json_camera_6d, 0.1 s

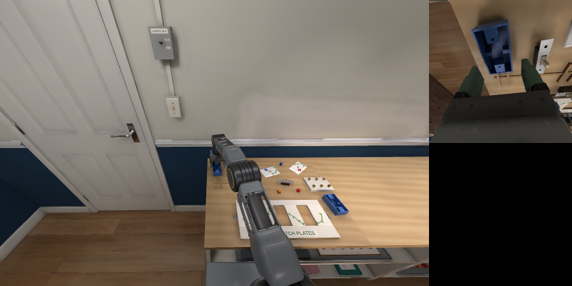R 22 137 908, -1 80 59, 100 -5 7, 73. Base. Camera 730, 0 -80 -60
{"arm": {"position": [0.022, 0.137, 0.908], "rotation": [-0.084, -0.592, 0.802, 0.996, -0.045, 0.070], "gripper": 0.073}, "base": [0.000, 0.000, 0.000]}

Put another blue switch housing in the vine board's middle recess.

{"arm": {"position": [0.014, 0.138, 0.926], "rotation": [-0.083, -0.596, 0.798, 0.997, -0.044, 0.071], "gripper": 0.073}, "base": [0.000, 0.000, 0.000]}
